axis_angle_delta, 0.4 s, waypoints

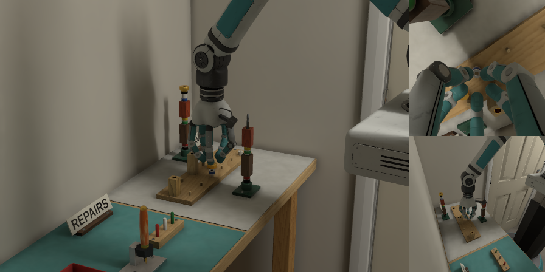R 615 -69 68, 0 0 -100, 99 12 0, 26, tips 0 -21 147, 20 -7 146, 12 17 146, -12 17 146, -19 -7 147. Camera -236 1257 683, 52 -79 -34, -84 -55 0

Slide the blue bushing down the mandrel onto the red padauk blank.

position: 0.1 0.0 -2.9; gripper: 2.6; thumb: 0.0 0.1 0.0; index: 0.0 0.0 0.0; middle: 0.0 0.0 0.0; ring: 0.0 0.0 0.0; little: 0.1 0.0 0.0
